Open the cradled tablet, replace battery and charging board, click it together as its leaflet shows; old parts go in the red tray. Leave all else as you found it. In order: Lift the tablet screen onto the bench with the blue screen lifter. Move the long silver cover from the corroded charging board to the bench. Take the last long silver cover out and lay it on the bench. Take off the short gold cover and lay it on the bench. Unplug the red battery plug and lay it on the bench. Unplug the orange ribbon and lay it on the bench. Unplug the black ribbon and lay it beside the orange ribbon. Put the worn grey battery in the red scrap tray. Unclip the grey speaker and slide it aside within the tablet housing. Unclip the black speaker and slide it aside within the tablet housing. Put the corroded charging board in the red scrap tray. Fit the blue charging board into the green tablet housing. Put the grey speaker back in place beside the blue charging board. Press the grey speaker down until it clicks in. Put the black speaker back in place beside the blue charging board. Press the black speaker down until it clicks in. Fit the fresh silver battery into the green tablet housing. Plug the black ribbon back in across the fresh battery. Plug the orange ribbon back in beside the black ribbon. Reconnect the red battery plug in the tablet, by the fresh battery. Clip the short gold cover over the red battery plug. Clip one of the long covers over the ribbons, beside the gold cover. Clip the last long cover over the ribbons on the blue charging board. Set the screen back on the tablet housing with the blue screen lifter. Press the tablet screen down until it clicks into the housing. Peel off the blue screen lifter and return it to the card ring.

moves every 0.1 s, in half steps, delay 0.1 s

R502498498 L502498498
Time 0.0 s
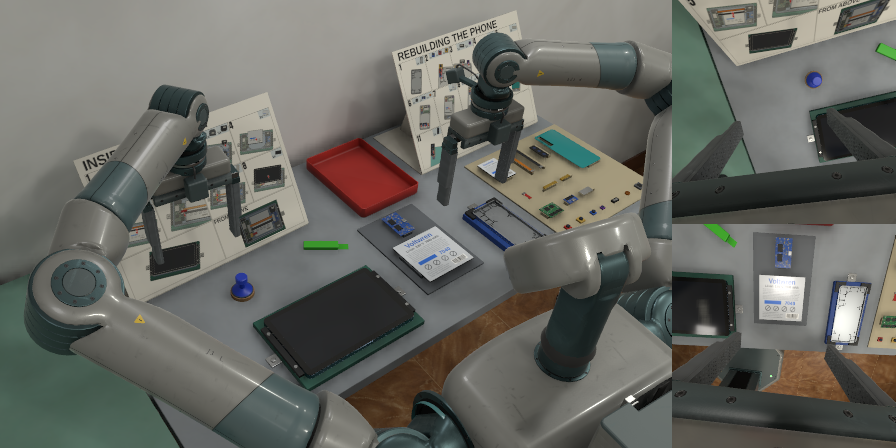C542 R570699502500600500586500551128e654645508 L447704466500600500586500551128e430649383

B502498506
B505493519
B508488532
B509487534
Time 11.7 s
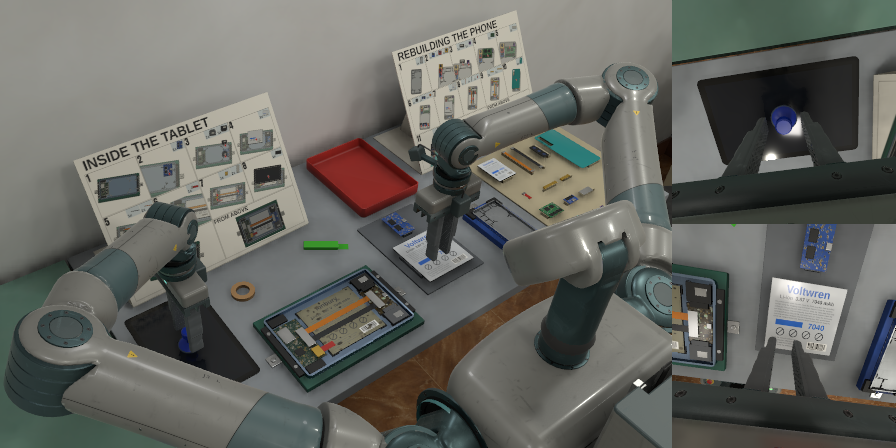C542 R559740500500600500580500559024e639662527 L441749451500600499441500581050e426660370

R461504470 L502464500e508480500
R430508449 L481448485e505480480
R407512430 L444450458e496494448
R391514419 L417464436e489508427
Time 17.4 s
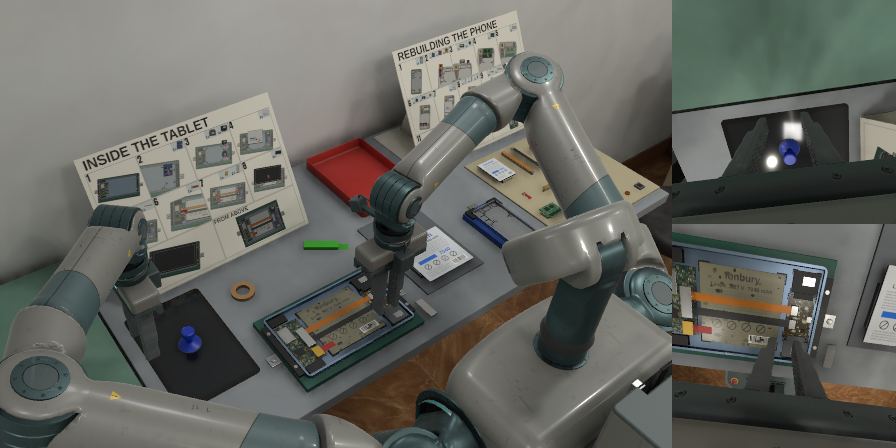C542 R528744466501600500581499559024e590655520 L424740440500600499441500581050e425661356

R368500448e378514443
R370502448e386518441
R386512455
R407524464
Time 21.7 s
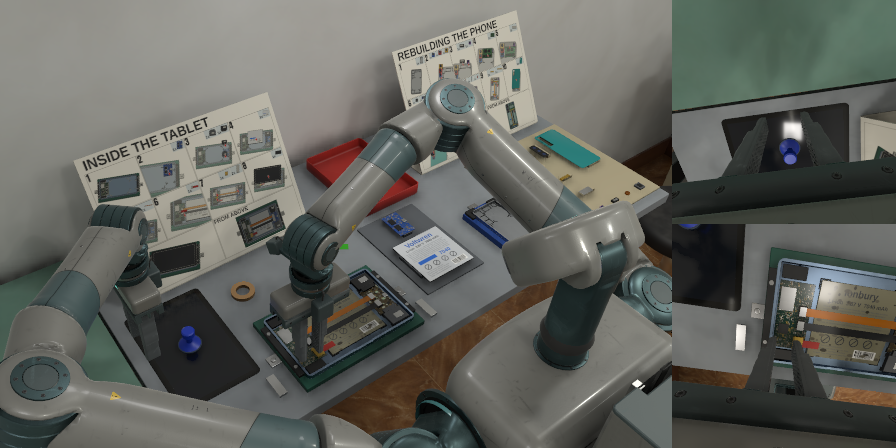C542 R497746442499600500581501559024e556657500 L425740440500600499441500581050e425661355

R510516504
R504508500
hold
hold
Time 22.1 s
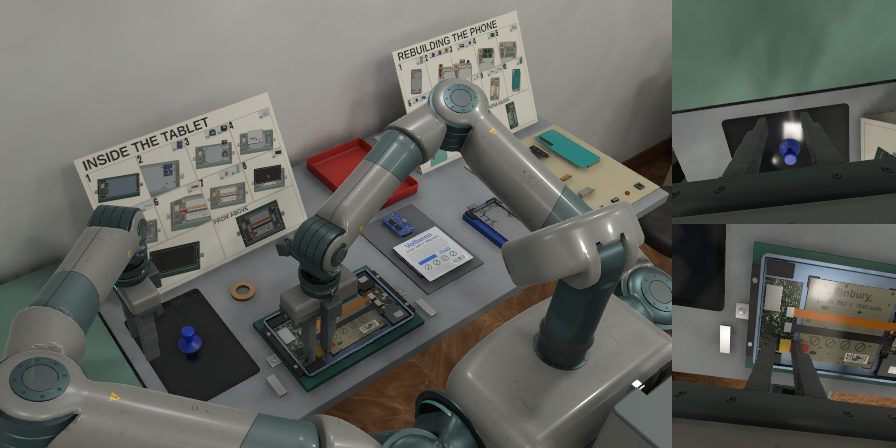C542 R500750445500600500581500559024e557659503 L424740439500600499441500581050e425661355

R502500500500500500476
hold
hold
R500500498
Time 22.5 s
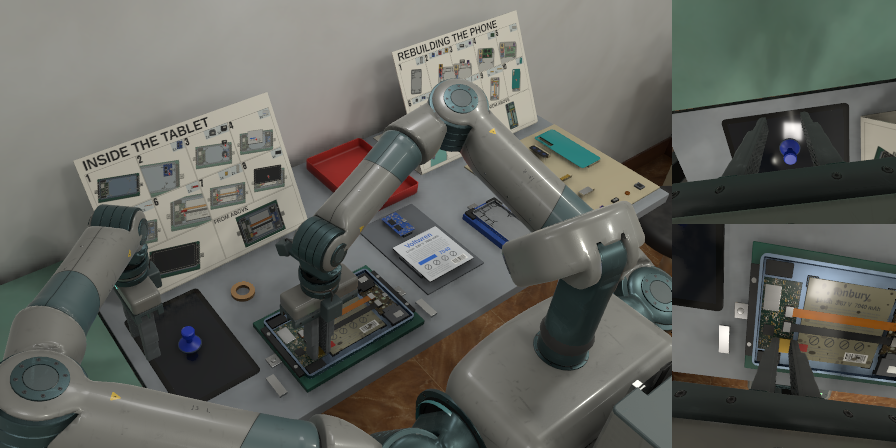C542 R500750445500600500581500559015e557659503 L425740440500600499441500581050e425661355

R500498498
R500494498
R500488498
R500480498
R493476482
R478470453
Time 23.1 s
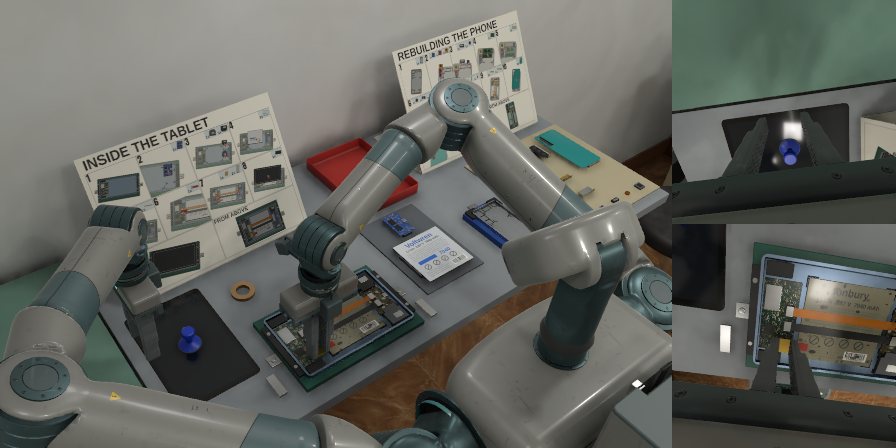C542 R500748445500600500581500559015e558658502 L425740440500600499441500581050e425661355

R461474420
R449486394e422492414
R447512392
R456538406
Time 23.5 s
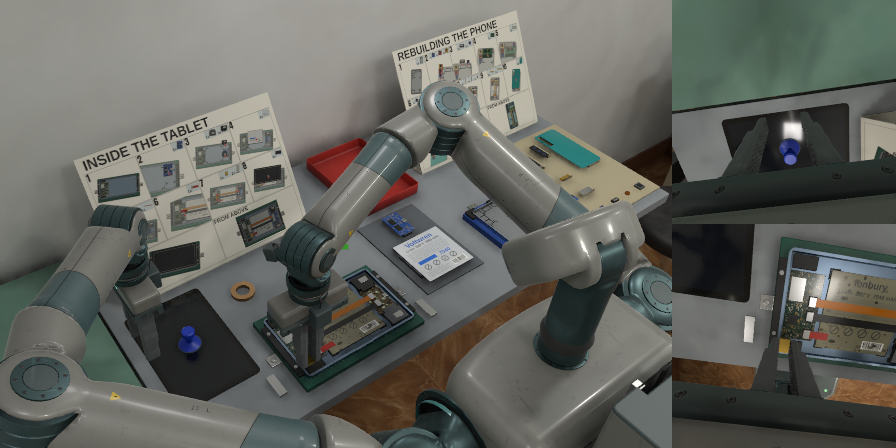C542 R494744434500600500581499559015e550656494 L425740439500600499441500581050e425661355

R471550437
R487544467
R497530488
hold
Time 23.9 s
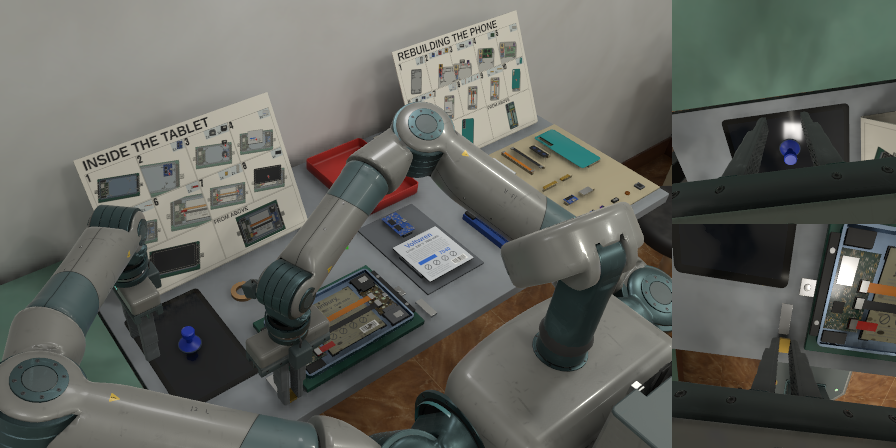C542 R488751421500600501581499559015e540660484 L424740439500600499441500581050e425661356

hold
hold
hold
R502486500500500500510
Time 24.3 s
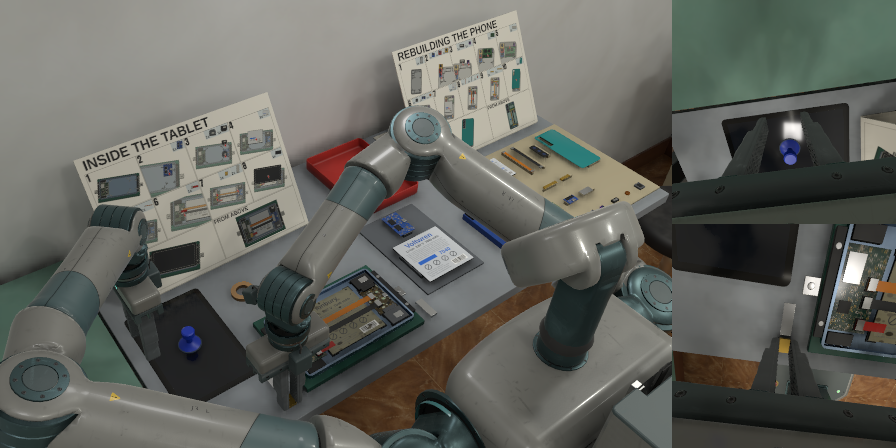C542 R488753421500600500581500559015e540661484 L425740440500600499441500581050e425661356

R504470504500500500506
R515454525
R530448551
R546460584
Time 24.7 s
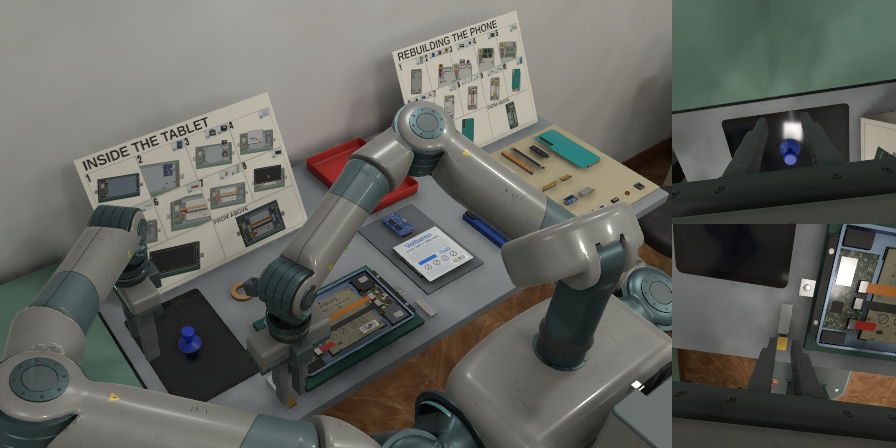C542 R489749423500600500581500559021e541659485 L424740439500600499441500581050e425661356

R555478605e577486579
R555502605
R548518588
R534526558
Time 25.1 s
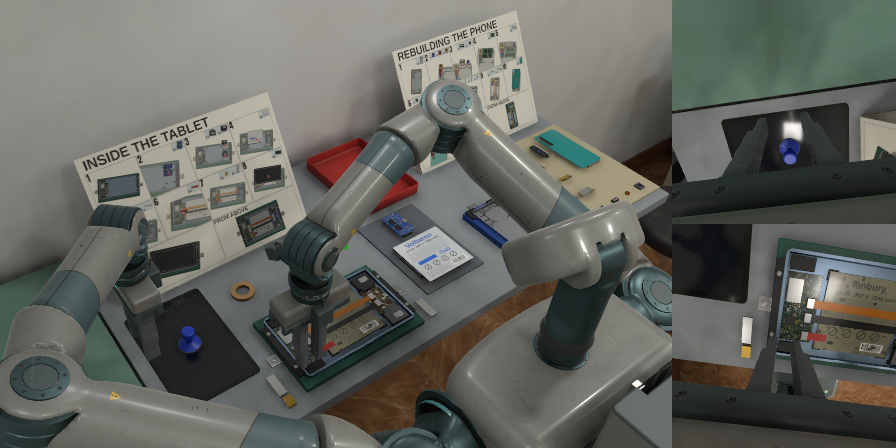C542 R497745439499600500581501559021e553656497 L425740440500600499441500581050e425661356

R517526529
hold
R504508500
hold
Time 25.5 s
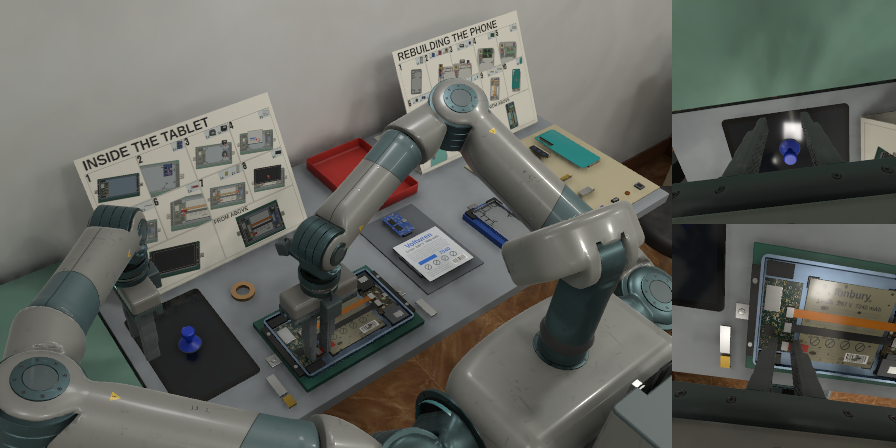C542 R500750445500600500581500559021e557659503 L424740439500600499441500581050e425661355

hold
R502500498500500500479
hold
hold
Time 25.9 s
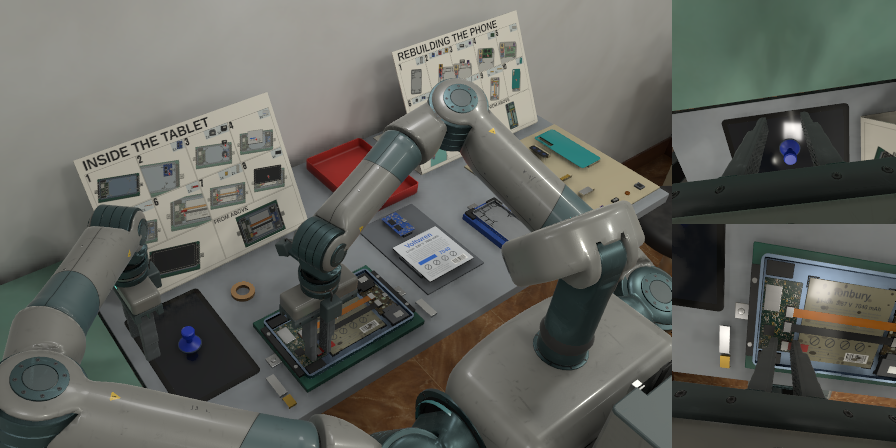C542 R500749445500600500581499559009e557659502 L425740440500600499441500581050e425661355

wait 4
R500496498
R500492498
R500486498
R498478502
R489470522
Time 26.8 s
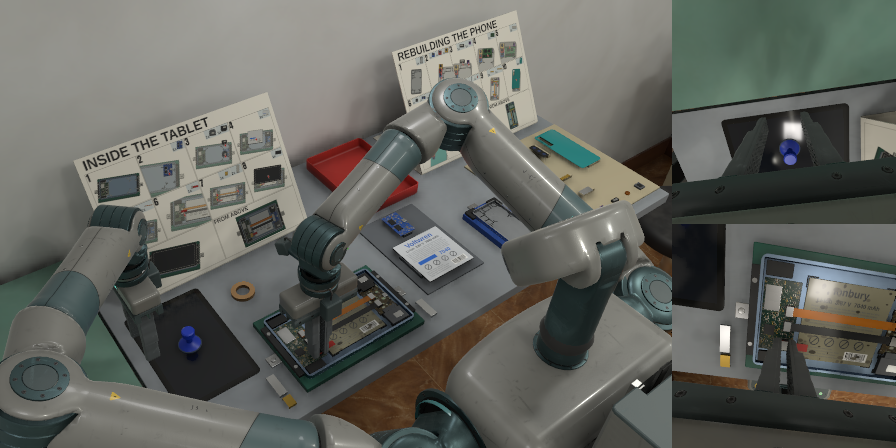C542 R500748445500600500581500559009e557658502 L424740440500600499441500581050e425661355

R478468549
R465474577
R454484596e515516519
R449494606
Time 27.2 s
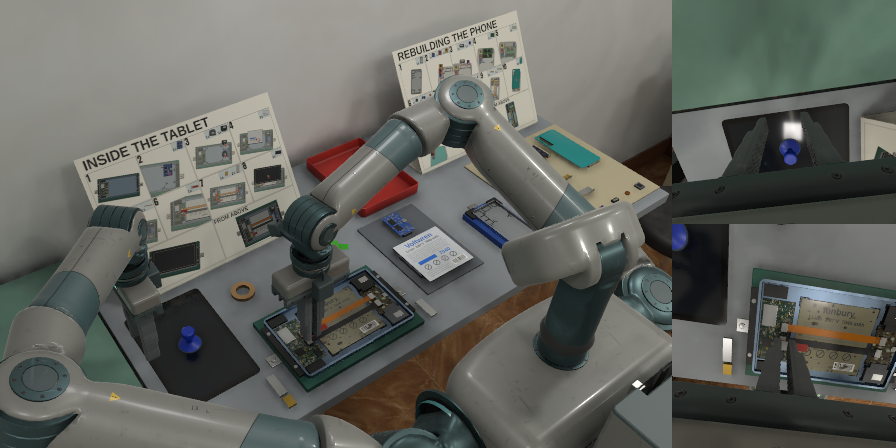C542 R495744453500600500581500559009e560658504 L425740439500600499441500581050e425661355

R445496610
R447498610
R447500612
R447508610
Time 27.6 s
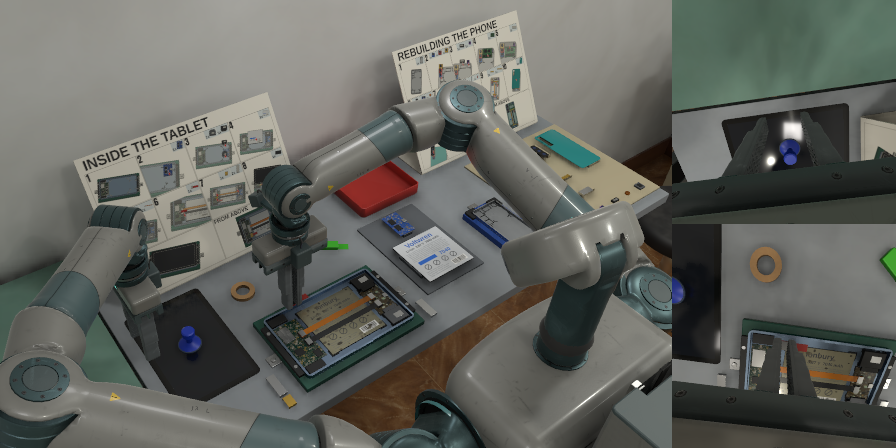C542 R486744471501600499581500559009e561662507 L424740440500600499441500581050e425661355

R449516604e482534499
R460534584
R471546561
R485548533
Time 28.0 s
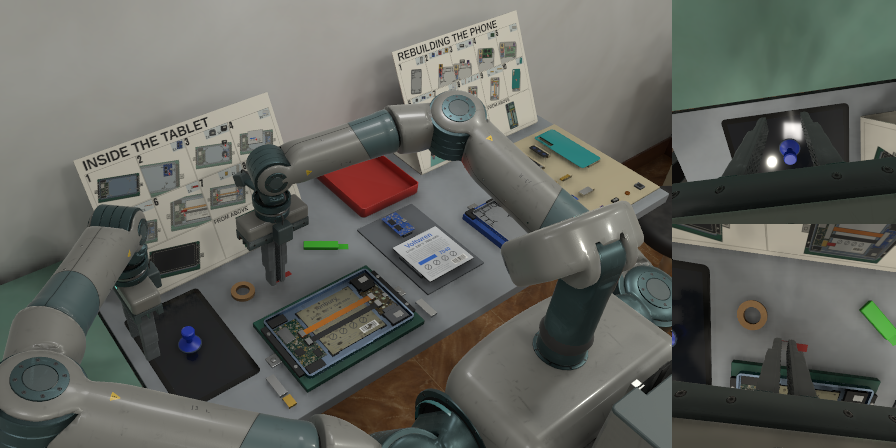C542 R477747487501600499581500559009e560667508 L424740440500600499441500581050e425661355

R493536516
R500520504
R502508500
R502502498
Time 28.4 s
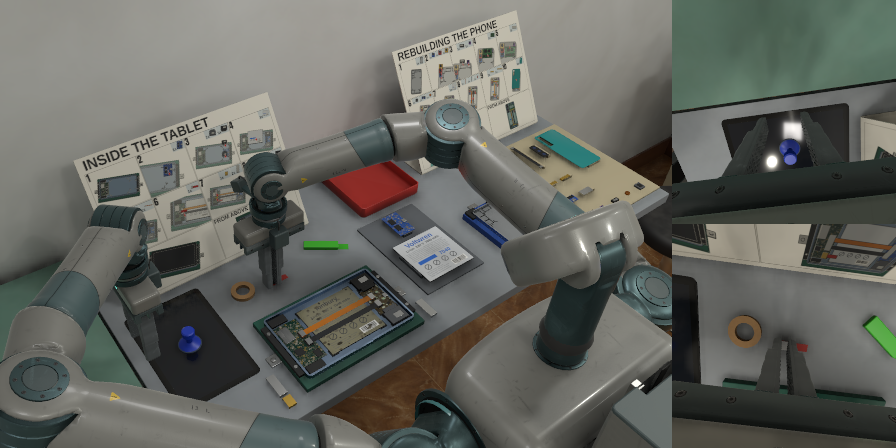C542 R476753490500600500581500559009e558672508 L425740440500600499441500581050e425661355

hold
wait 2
R502492498500500500512
R504482494
R513460475
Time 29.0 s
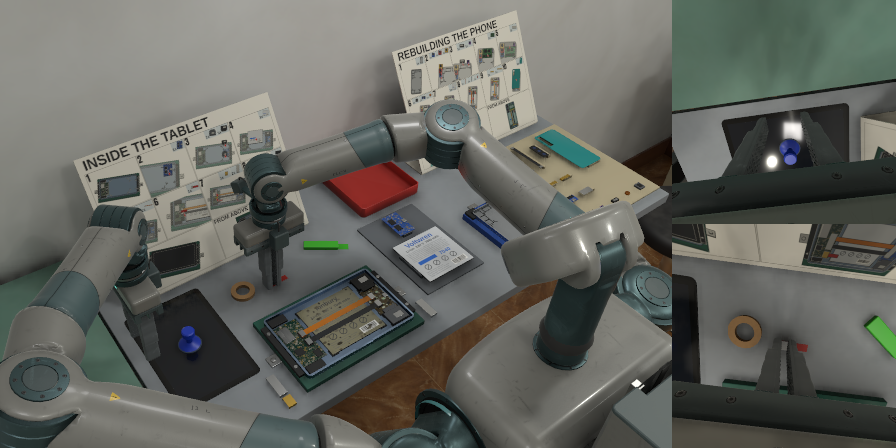C542 R476754490500600500581500559009e558672508 L424740440500600499441500581050e425661355

R526444449
R542448416
R553464390
R560484372e503462488
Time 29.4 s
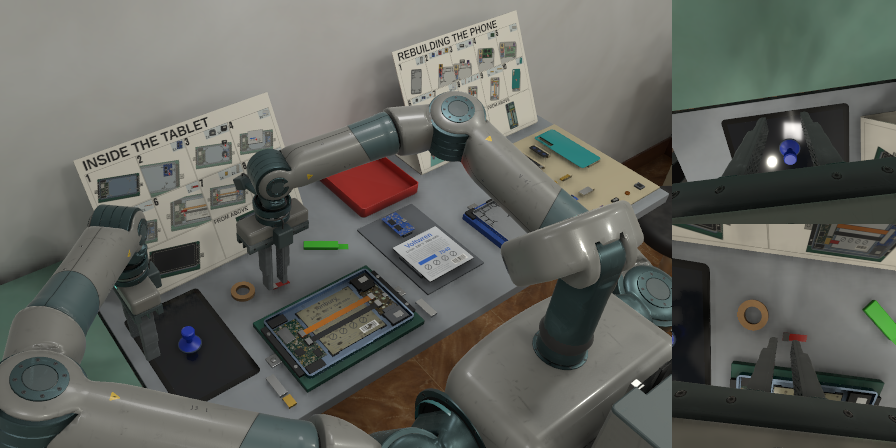C542 R479746483500600500581500559021e560667508 L425740440500600499441500581050e425661355

R562494371e493466482
R557508382
R548520402
R531528435
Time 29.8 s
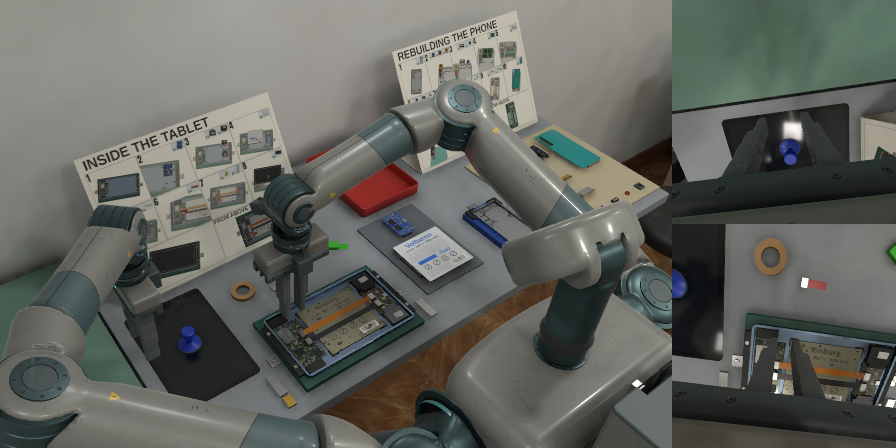C542 R488745463500600501581500559021e560660506 L425740439500600499441500581050e425661355

R515528467
R507520488
hold
hold
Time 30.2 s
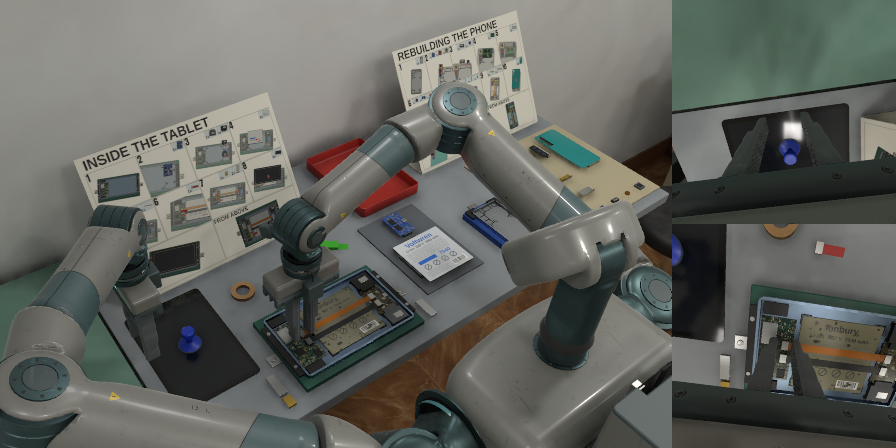C542 R492749455500600501581500559021e558662504 L424740440500600499441500581050e425661355

hold
R504500500500500500479
hold
hold
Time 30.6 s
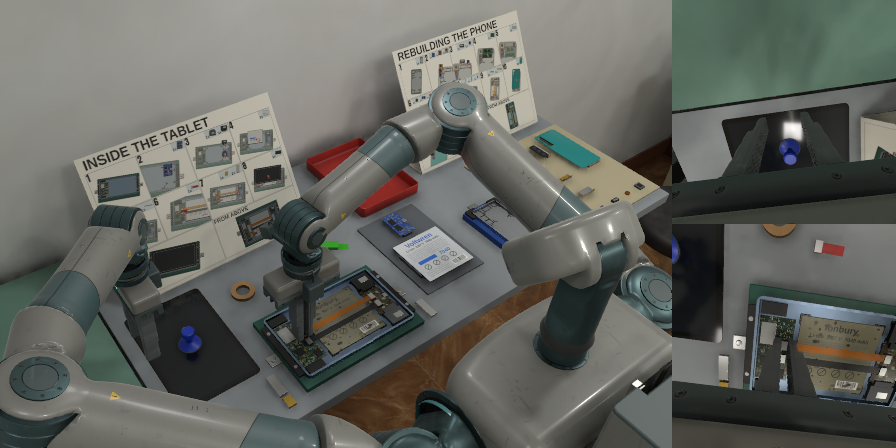C542 R492750455500600501581500559009e558662505 L425740440500600499441500581050e425661355

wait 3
R500498498
R500494498
R500488498
R500482498
R495474512
R484470539
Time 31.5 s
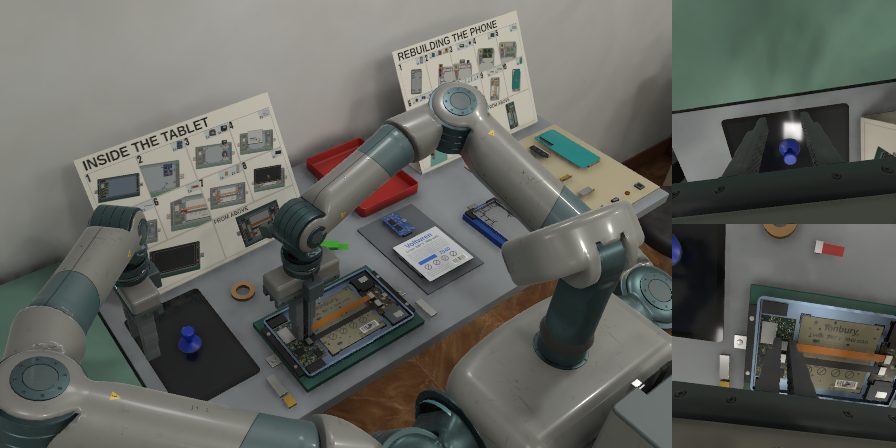C542 R492748455500600500581499559009e558661504 L424740440500600499441500581050e425661355

R473472571
R462482596e511512515
R457494610
R453506614
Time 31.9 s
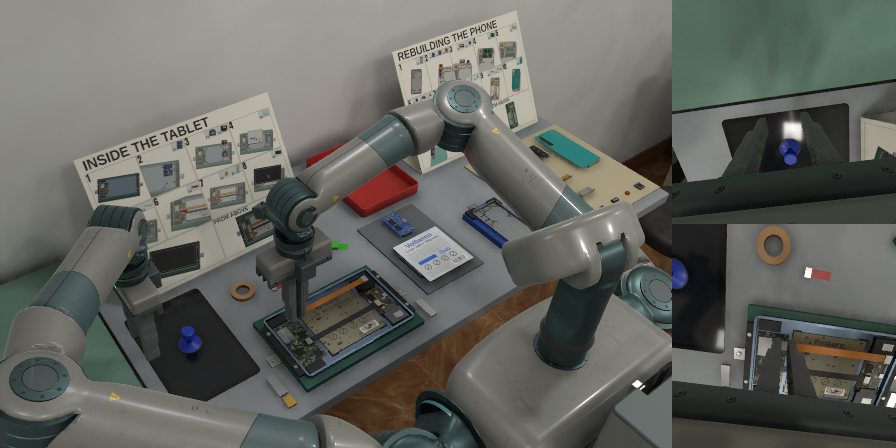C542 R488744464500600500581500559009e560661506 L425740440500600499441500581050e425661355

R457520604
R468540583
R480548553
R491544528
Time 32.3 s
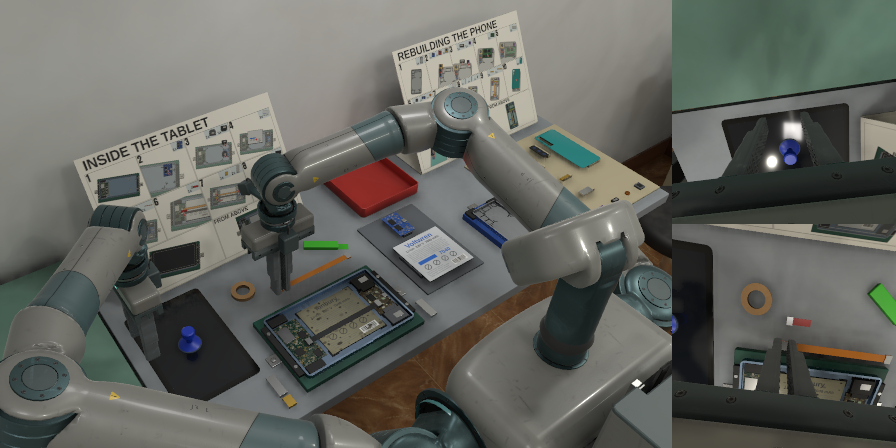C542 R480747482501600499581500559009e560667508 L424740440500600499441500581050e425661355

R498528510
hold
R502504498
hold
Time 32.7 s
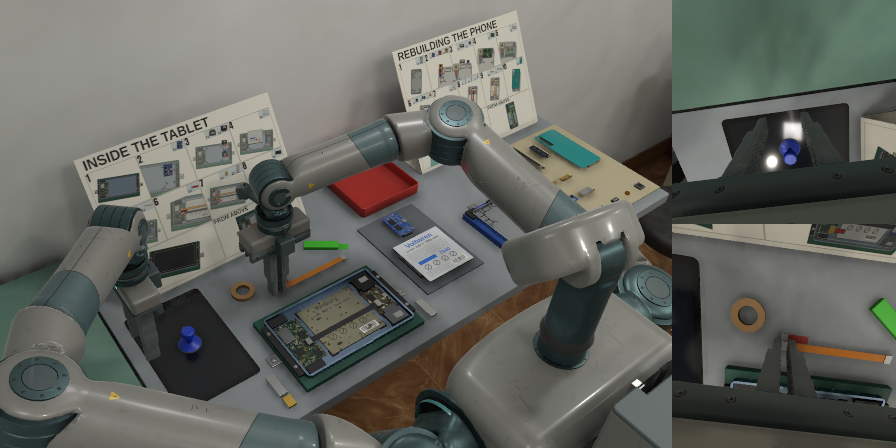C542 R479753485500600500581500559009e559671509 L425740439500600499441500581050e425661355

hold
R502498498500500500512
R504490496
R513466477
R526444449
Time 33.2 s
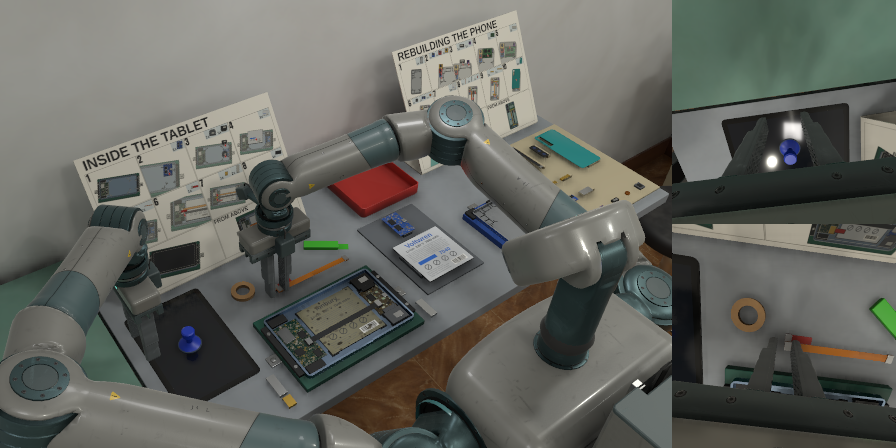C542 R479753485500600501581499559021e559671509 L424740440500600499441500581050e425661355

R542446416e509448488
R555464390
R562484375
R562496373
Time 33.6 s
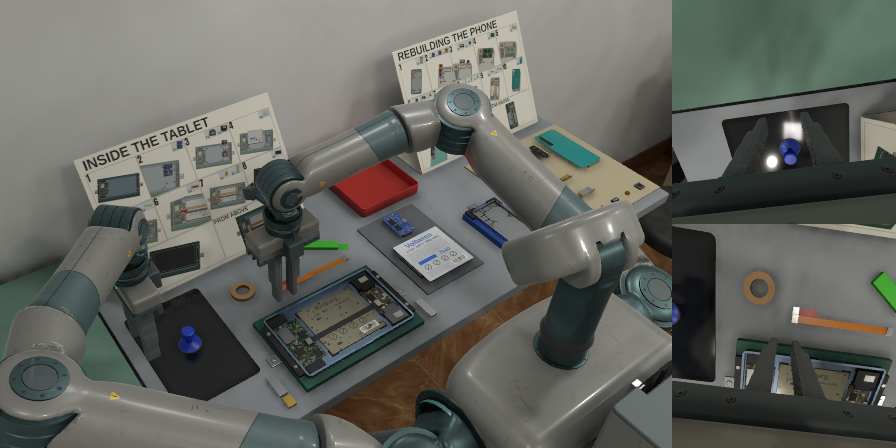C542 R484745474500600501581500559021e561663507 L425740439500600499441500581050e425661355

R557508384
R548520404
R533528437
R517528469e486510493
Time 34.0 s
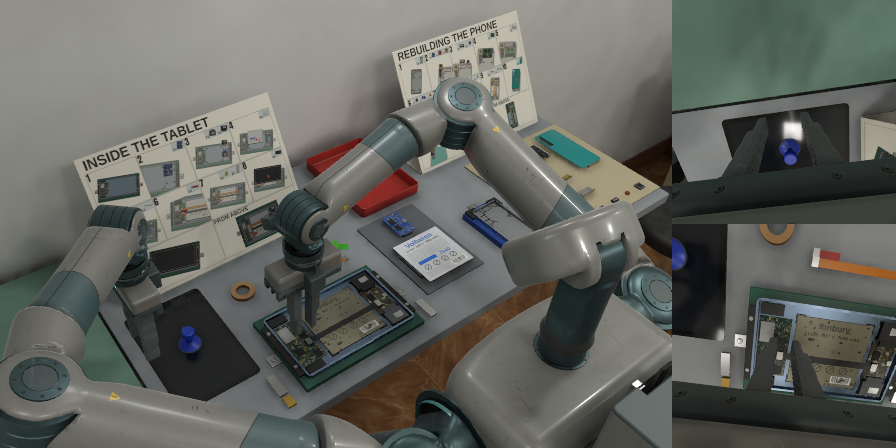C542 R494746454500600501581499559021e559659504 L425740439500600499441500581050e425661355

hold
hold
R502500498
R502500498
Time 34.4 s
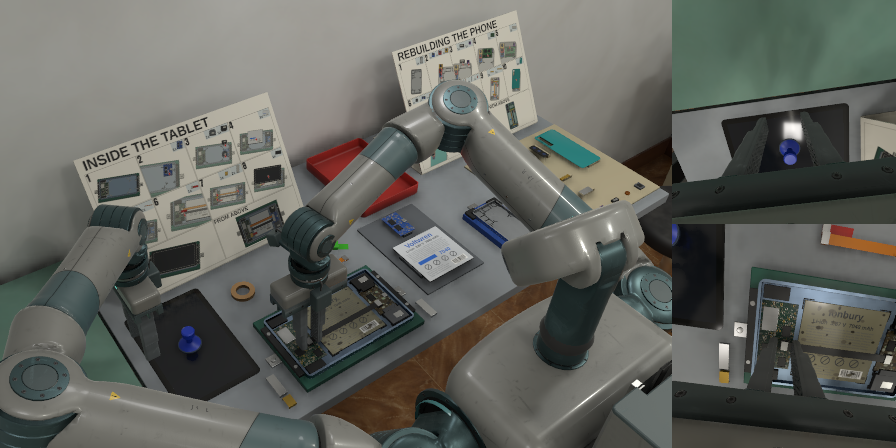C542 R496750451500600501581499559021e558660504 L425740440500600499441500581050e425661355

hold
hold
R502500498500500500479
hold
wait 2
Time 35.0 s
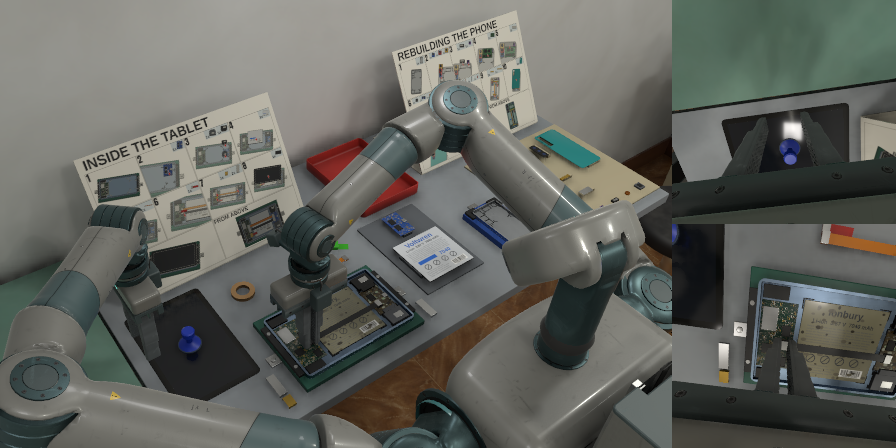C542 R496750451501600501581499559009e558660503 L425740440500600499441500581050e425661355

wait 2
R500498498
R500494498
R500488498
R500482498
R494472510
R479468531
R461472556
R447482578
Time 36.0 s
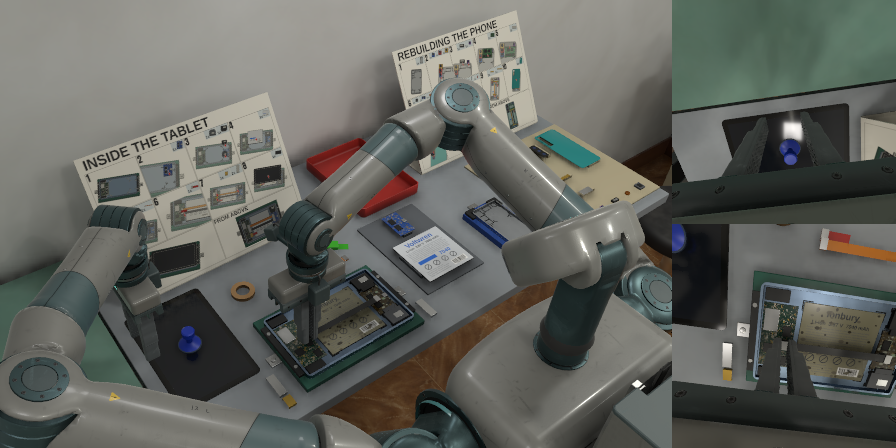C542 R494746452500600501581499559009e558659503 L425740439500600499441500581050e425661355

R438492589
R436498595
R440506589e486528499
R451518574e484530497
